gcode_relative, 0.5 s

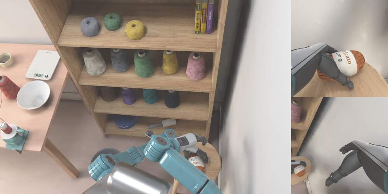R 467 54 1059, 13 -3 -99, 97 -20 14, 96, tips 15 -12 123, 21 106 124, 4 106 125. L 594 135 485, -17 -66 -73, -78 54 -31, 96, tips 15 12 123, 21 -106 124, 4 -106 125. Camera 165 -289 2183, 23 48 -84, 80 -59 -12

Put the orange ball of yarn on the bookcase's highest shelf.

T2 G91 G1 X-0.2 Y-0.8 Z-0.2 A0.0 B0.0 C0.0 S79.3
T2 M100 (thumb) 0.1 -13.0 0.9
T2 M100 (index) 0.0 13.7 1.0
T2 M100 (middle) 0.0 13.7 0.0
